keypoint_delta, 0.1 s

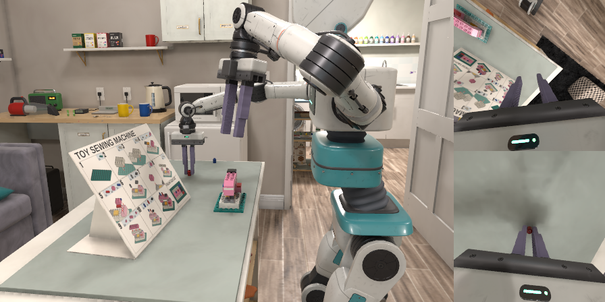R -163 447 1470, 0 100 0, -99 0 11, 15. L 10 162 860, -17 98 -11, 57 1 -82, 41. Base. Camera 1303, 0 24 97, 100 2 0

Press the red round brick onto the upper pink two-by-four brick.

R512472478485500502514500499 L500500500 B500500500
